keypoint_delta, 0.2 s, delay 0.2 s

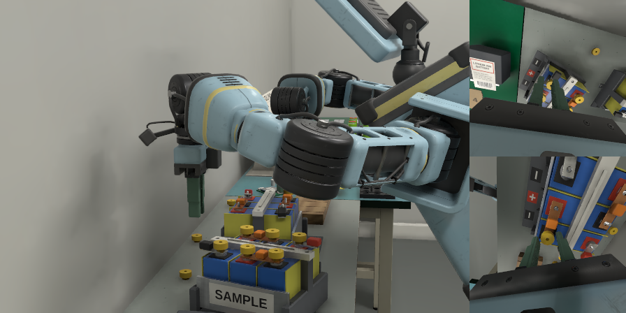R 125 369 1551, 0 100 0, -96 0 -30, 33. L -74 308 1136, 0 100 0, 19 0 98, 16. Base. Camera 511, 0 18 98, 100 2 0

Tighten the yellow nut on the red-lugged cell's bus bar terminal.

R500500499472500533528500468 L500501500 B500500500
